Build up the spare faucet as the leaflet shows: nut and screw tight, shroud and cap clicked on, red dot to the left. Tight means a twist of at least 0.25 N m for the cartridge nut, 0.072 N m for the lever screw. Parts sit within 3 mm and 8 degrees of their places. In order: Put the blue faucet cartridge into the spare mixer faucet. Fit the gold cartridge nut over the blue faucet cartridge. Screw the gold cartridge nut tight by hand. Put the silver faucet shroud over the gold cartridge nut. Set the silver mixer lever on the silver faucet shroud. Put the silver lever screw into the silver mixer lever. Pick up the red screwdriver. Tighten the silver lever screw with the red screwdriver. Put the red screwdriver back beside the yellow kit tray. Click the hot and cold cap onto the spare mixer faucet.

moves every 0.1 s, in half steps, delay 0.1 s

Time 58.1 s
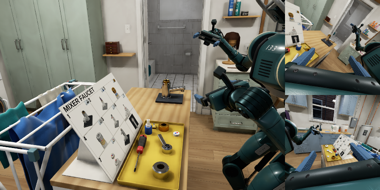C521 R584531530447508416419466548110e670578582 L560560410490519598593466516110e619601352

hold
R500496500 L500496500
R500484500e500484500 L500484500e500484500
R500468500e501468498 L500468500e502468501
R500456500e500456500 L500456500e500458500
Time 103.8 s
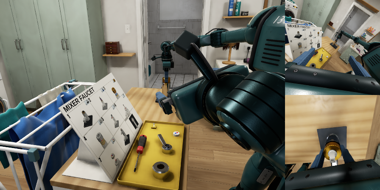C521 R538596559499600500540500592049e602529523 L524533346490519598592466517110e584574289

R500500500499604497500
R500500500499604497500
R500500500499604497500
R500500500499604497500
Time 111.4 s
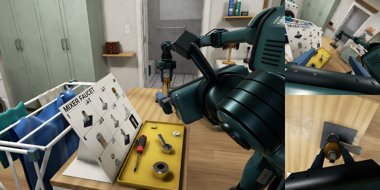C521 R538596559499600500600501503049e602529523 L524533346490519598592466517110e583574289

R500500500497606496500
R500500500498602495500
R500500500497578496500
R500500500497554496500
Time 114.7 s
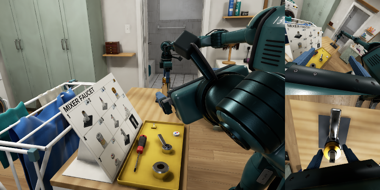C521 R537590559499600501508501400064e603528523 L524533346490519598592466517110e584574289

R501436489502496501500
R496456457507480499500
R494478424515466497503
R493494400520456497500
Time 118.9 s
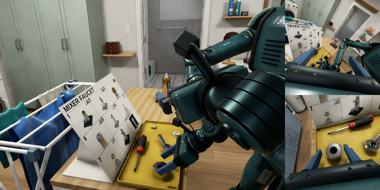C521 R513619387430570517524500597071e553545442 L524533346490519598592466517110e584574289

R496514500
hold
hold
R502500501500500500460
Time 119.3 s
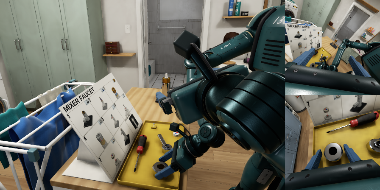C521 R512622387430570516523500597071e553546442 L524533346490519598592466517110e584574289

R500500500500500500460
R500500500500500500460
R500500500500500500460
R500500500500500500490
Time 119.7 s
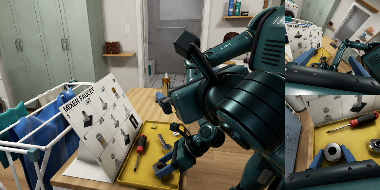C521 R512622387430570516523500597055e553546442 L524533346490519598592466517110e584574289

R500500500500500500490
R500500500500500500490
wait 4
R500472509500502500500
R503446524500506500500
R505444562500518500500e484462546
R507450600500532500500
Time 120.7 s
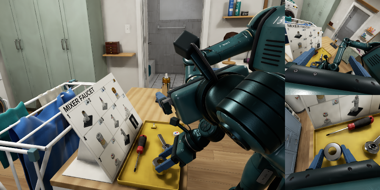C521 R513615391431570519527501596055e551540448 L524533346490519598592466517110e584574289

R508454618500538500500
R509458626503540499500
R511460627503540499500e504464577
R511460627500538500500e505444575
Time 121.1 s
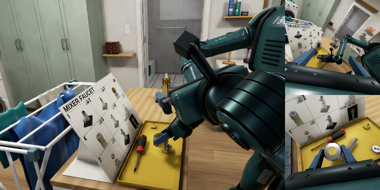C521 R515604417439570537553500585055e551534466 L524533346490519598592466517110e584574289

R513460628500538500500e513448580
R512460629503538499500
R512464629503536499500
R513466628500534500500
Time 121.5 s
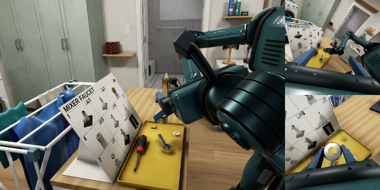C521 R518594449454570555576500564055e556524485 L524533346490519598592466517110e584574289

R514470628500532500500e548468583
R514470628503532499500
R515472627501536498500
R515472624500540500500
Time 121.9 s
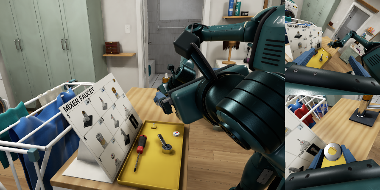C521 R522588474467570563589500546055e568518503 L524533346490519598592466517110e584574289

R515474627502544501500e550482550
R516476625503544499500e550484543
R516474625500544500500e550488538
R517476623500542500500e543488530
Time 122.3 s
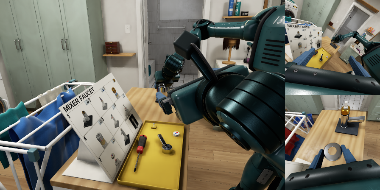C521 R526582505493570571599500510055e580515513 L524533346490519598592466517110e584574289

R516478625500542500500e539492525
R516480622500540500500e529496518
R516482613500536500500e525492513
R515484602503532499500
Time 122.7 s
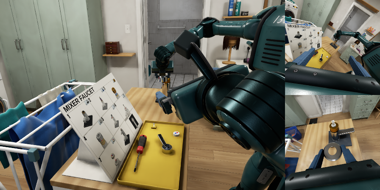C521 R529578529513570570598499482055e587513517 L524533346490519598592466517110e584574289

R509486575503524499500
R506490549500514500500
R504496523500506500500
R501498507
